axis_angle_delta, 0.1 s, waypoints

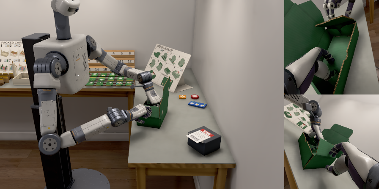R 478 -10 876, 39 52 -76, 48 59 65, 39, tips 15 20 124, 24 75 125, 7 74 125, -10 40 67, -21 39 60. L 489 166 818, 1 6 -100, -71 70 3, 30, tips 15 -24 124, 23 -68 124, 6 -70 125, -10 -40 66, -22 -39 60. Base. Camera 736 -1294 1594, -19 89 -40, 98 21 0

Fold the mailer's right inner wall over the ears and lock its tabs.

right position: 0.5 0.9 0.1; rotation: 0.10 -0.26 0.96 6.3; gripper: 3.9; thumb: 0.1 0.0 0.0; index: 0.0 0.1 0.0; middle: 0.0 0.0 0.0; ring: 0.0 -0.1 -0.1; little: 0.0 -0.1 0.0
left position: -0.1 0.1 -1.8; rotation: 0.76 0.64 0.10 1.9; gripper: 4.2; thumb: 0.0 -0.1 0.0; index: 0.2 -2.4 0.2; middle: 0.0 0.0 0.1; ring: 0.0 0.1 -0.1; little: 0.1 0.0 0.0
base: 0.0 0.0 0.0
